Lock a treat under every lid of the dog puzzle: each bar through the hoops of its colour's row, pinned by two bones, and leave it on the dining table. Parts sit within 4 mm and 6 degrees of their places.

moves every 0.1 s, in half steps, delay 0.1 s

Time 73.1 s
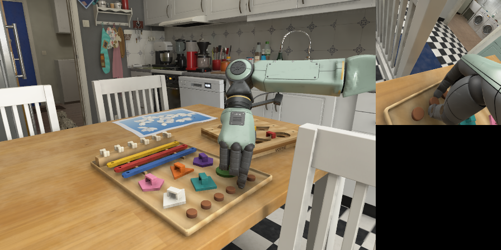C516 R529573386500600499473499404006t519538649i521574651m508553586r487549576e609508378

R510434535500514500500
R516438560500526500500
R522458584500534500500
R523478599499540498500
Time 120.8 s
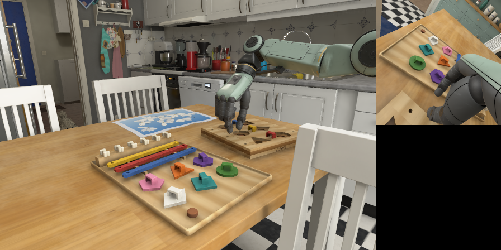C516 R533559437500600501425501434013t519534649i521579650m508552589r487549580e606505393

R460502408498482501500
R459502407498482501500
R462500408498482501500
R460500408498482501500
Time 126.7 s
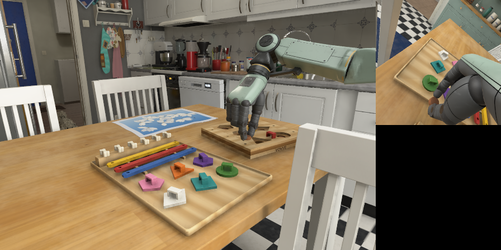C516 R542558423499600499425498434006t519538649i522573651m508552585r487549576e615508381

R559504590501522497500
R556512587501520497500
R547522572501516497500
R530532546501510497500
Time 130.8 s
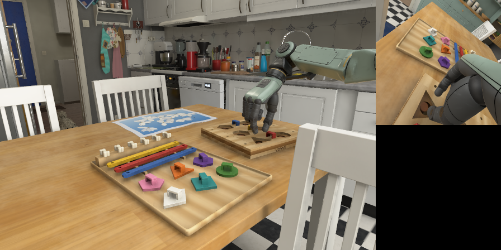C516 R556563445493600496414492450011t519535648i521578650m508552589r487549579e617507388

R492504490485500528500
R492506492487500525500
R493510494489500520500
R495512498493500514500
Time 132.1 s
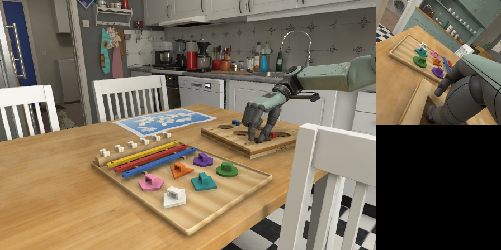C516 R553569443470594483419465453011t520535648i521578650m508552589r487549579e617507392

R498502501
R499502507
R499504513
R500502511t499497500
R500500504
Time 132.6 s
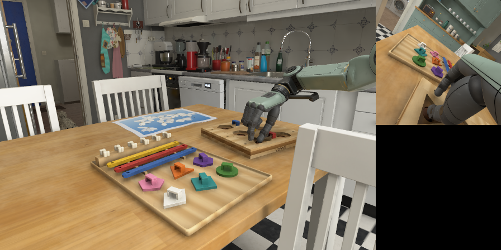C516 R553569444470594483419465453009t520537649i521578650m508552589r487549579e617506393

R501486502
R500474500501500497500t499496501
R503476501506500489500t499500500
R506484500511500480500t500501500
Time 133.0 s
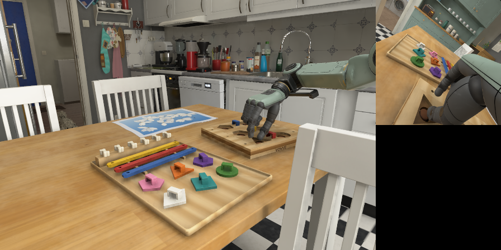C516 R553566445470594483419466453013t519533649i521578650m508552589r487549579e617506393

R506488500514500477500
R506490500513500475500
R507490501513500475500
R504492500511500480500
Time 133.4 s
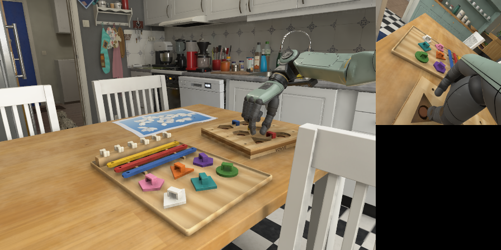C516 R556563445490599494414488450012t519534649i521578650m508552589r487549579e617507388

R503494501509500485500
R503496501506500489500
hold
R499500498
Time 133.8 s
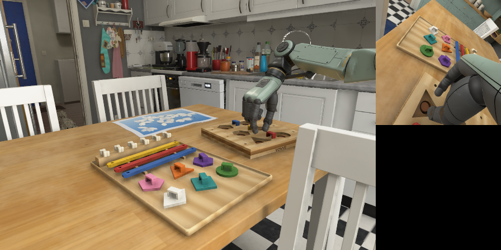C516 R557562446500600500413500450012t519534649i521578650m508552589r487549579e616507388

hold
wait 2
Rt500495501i500507502m499500505
Rt500481502i501520503m498506526
Rt500465501i504535501m497534551
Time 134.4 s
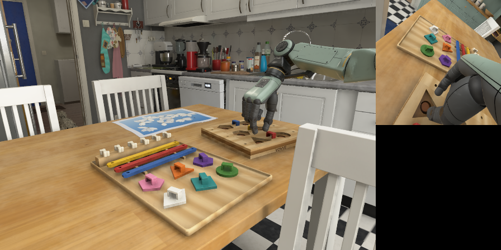C516 R557562446500600500413500450023t519527650i521587652m507552599r487549579e616507387

Rt500462498i507536498m501563551
Rt500472496i504522497m501558529
Ri506512497m502539507
Ri504504499m501518500
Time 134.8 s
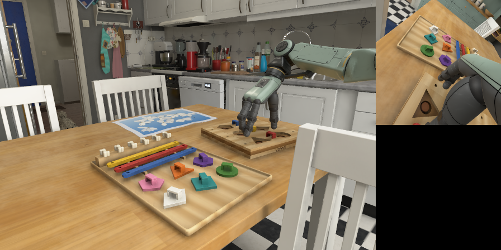C516 R557562446500600500413500450108t519490648i527620651m507613650r487549579e616507387

hold
Rm500503500
Rt500502501i500499500m500499500
R489492494t500509502i500496501m500496500
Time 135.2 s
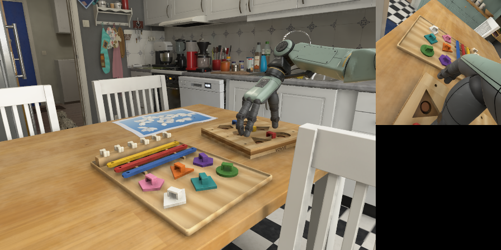C516 R557562446500600500413500450115t519487647i531625649m508626650r487549579e616507387

R469482483500502500500t500513501i500493500m500493500
R444482469500504500500t501513500i500491500m500491500
R422490457500506500500t501510500i500490500m500490500
R408496451500508500500t500509500i500490500m500489500
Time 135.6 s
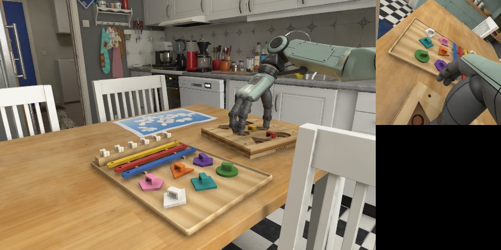C516 R548559441500600500412500452095t520502649i531614650m508617650r487549579e615507386

R406498450501510502500t500510500i500490500m500489500
R406500450499508503500t500510500i500490500m500489500
R406504450499508503500t500511500i500490500m500489500
R408510451501508502500t500510500i500490500m500489500
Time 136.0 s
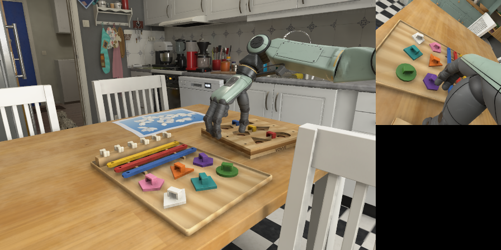C516 R527559430501600500410501457069t520514649i531601650m508602650r487549579e611507385

R413516452501508502500t500509500i500489500m500489500
R433520463499506503500t500508500i500489500m500490500
R458526476t500509500i500489500m500490500
R480522489t500509500i500489500m500489500
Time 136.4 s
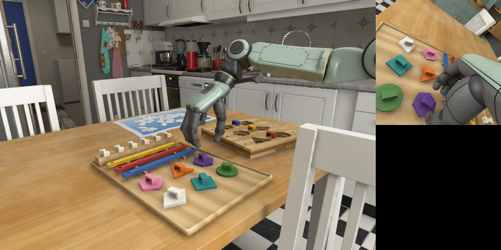C516 R509564420501600500408501462041t520526649i531586650m508587650r487549579e604506385

R495510498501502502500t500504500i500494500m500495500
R500502500t500503500i500496500m500495500
Rm500499500
Rt500500499
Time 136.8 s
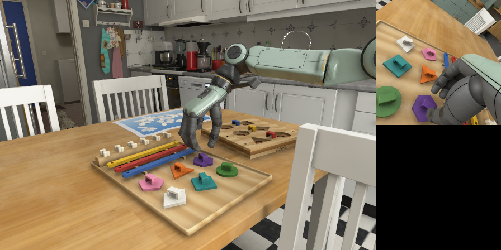C516 R509565419501600500407501463028t520532649i531578650m508580650r487549579e604506385

R498508501t500501500m500499500
R497520499501498502500t500503499i500499499m500498499r500500499
R499526498t500501500i500500499m500499500r500500501
R500524500500498500500t500501500i500499500m500499500r500499500
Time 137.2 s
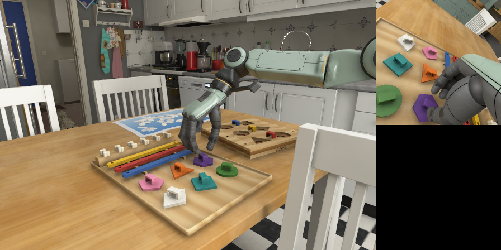C516 R508569419500600500408500462025t520534648i530577649m508578649r487549579e604506385

R500520500t500501500r500500499
R500518500i500499500r500500497
R500512500i500501500r500500501
R500504500
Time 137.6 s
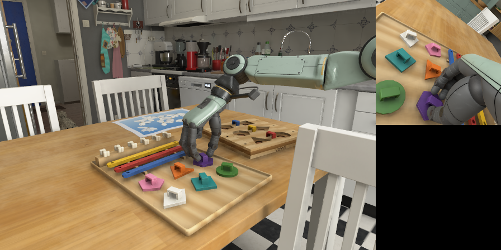C516 R508573419500600500408500461024t520534648i530577650m508578650r487549578e603506386

Rr500500502
hold
Rt500499500
Rt500502500i500496500m500496500
Rt500504500i500495500m500495500
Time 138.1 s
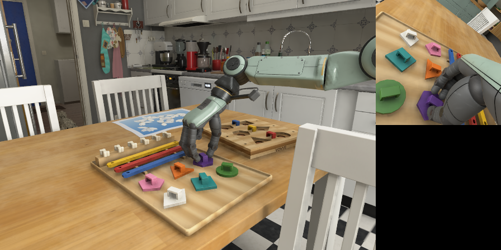C516 R508573419500600500408500461024t520534648i531577650m508577650r487548580e603506386

Ri500495500m500495500
Rt499503500i500495500m500495500
Rt499503500i500495500m500495500
Rt500500501i500495500m500495500
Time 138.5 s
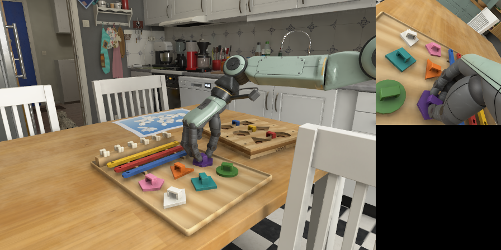C516 R508573419500600500408500461014t520538648i531571650m508571650r487548580e603506386

Rt500502499i500499499m500499499
Rt501508498i499498499m500498498r500500498
Rt501513496i499497498m500497497r500500496
Ri499495499m500495498
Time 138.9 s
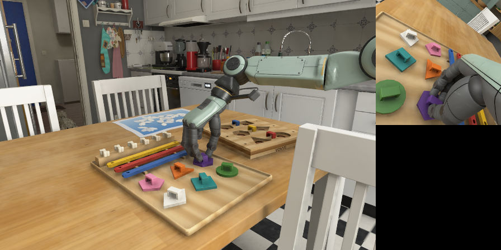C516 R508573419500600500408500461013t520539648i530570650m508570649r487548579e603506386

R500488500t501512497i499494498m500494498r500500496
R500470500t501511497i499493498r500500497
R506452508r500500497
R517438519500498500500r500501497
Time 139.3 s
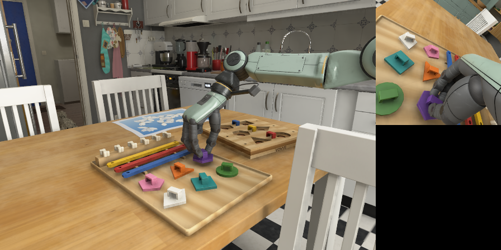C516 R508568420500600500408500461011t520540648i530570650m508570650r487548574e604506385

R531440539500496500500
R546456559499496498500i499494498r500501497
R556474572497494499500
R562488576499494498500r500501497
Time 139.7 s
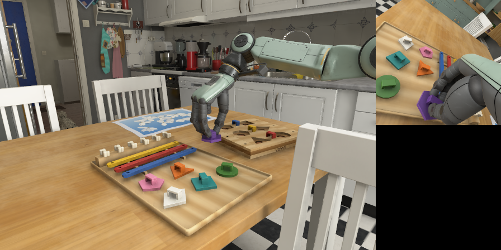C516 R516557430499600500409500459011t520540648i530570650m508570650r487550570e605506387

R562496576499494498500
R562498576499494498500
R562500576501494497500r500501499
R562502576501494497500
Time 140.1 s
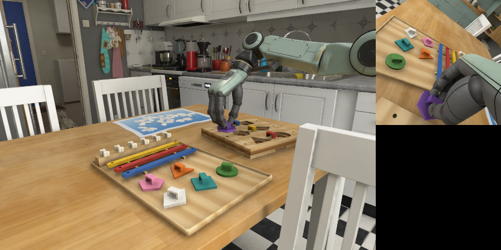C516 R532556448500600500411500454011t520540648i530570650m508570650r487551568e606504397

R559506575500494500500
R554510568500494500500
R543516552501496497500
R527522534
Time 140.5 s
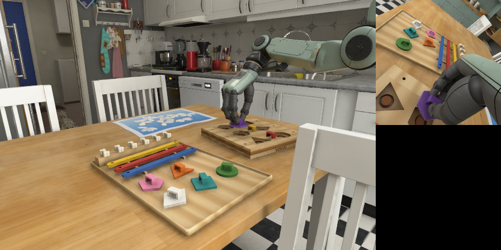C516 R544558463499600499413499450011t520540648i530570650m508570650r487551567e606501406

R511518517
R504506505502498499500
hold
hold
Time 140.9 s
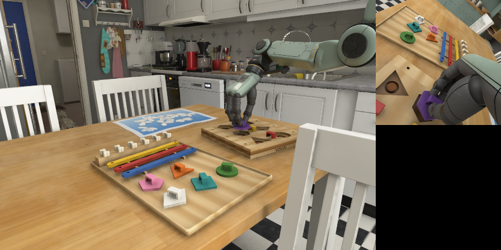C516 R545561465500600500414500450011t520540648i530570650m508570650r487551567e606500408

R499504498
R500516500499500503500
R502528499497502503500
R499526498499502503500
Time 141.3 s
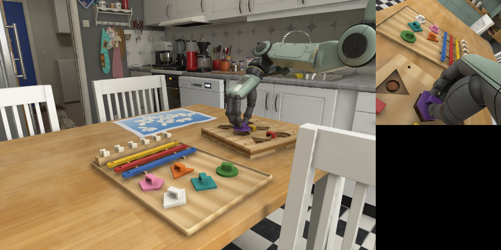C516 R545563465499600500414499450011t520540648i530570650m508570650r487551567e606500408

R499518498
R500514500
R500512500
R500508500
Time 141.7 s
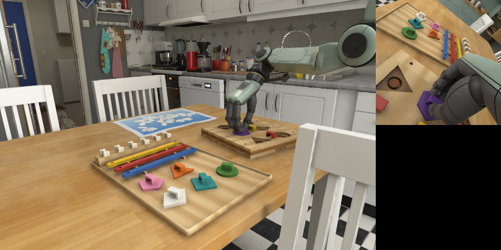C516 R545568465498600499413498450011t520540648i530570650m508570650r487551567e606500408

hold
hold
Rt501509498i499496499m499496499
Rt500503499i500499499m500498499
Rt500499500i500501500m501500500
